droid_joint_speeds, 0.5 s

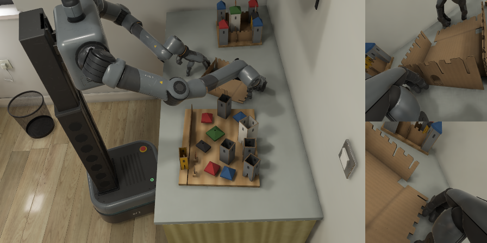R joints 51 27 -45 49 70 -46 -25, 729 -162 17, 0 0 -100, 76 65 0, 46, tips 17 16 123, 26 79 125, 6 78 124, -15 79 121. L joints 30 42 -66 107 8 -66 74, 528 77 16, 1 0 -100, -100 7 -1, 86, tips 16 5 124, 28 -94 125, 6 -99 125, -17 -99 121. Torso joints 699. Base. Camera 155 -1202 1232, 13 63 -77, 95 -29 -8

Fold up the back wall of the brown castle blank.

[-0.07, 0.18, -0.04, 0.43, -0.13, -0.10, 0.33, 0.52, 0.000, 0.000, 0.000, 0.000, 0.000, 0.000, 0.000, 0.000, 0.000, 0.000, 0.000, 0.000, 0.00, 0.00, 0.00, 0.00, 0.00, 0.00, 0.00, 0.06, 0.000, 0.000, 0.000, 0.002, -0.008, -0.002, 0.000, 0.000, 0.000, 0.000, 0.000, 0.000, 0.000, 0.000, 0.000, 0.000]
